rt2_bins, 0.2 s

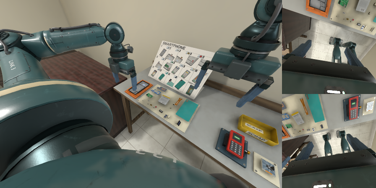R 416 25 260, 0 0 -100, 0 -100 0, 110. L 314 361 185, 2 -7 -100, 7 -100 7, 110. Base. Camera 91 56 460, 54 49 -68, 67 -74 0

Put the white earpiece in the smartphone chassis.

0 128 128 128 128 128 128 0 134 133 117 120 128 134 0 128 128 128
